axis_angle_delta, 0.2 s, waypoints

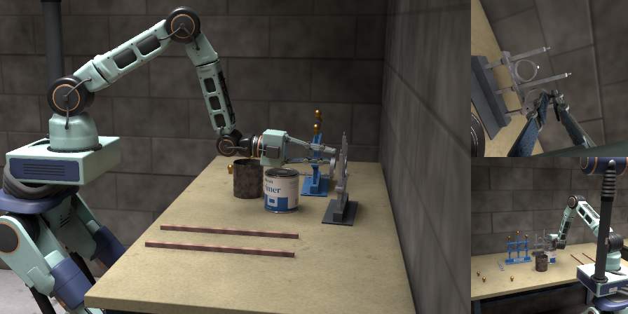R 727 85 171, 99 -10 -7, 7 -1 100, 14. Base. Camera 751 -1495 533, -17 96 -23, 98 18 0

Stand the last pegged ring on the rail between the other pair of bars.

position: 0.7 0.0 0.0; rotation: 0.00 1.00 0.06 0.2; gripper: 0.0
base: 0.0 0.0 0.0
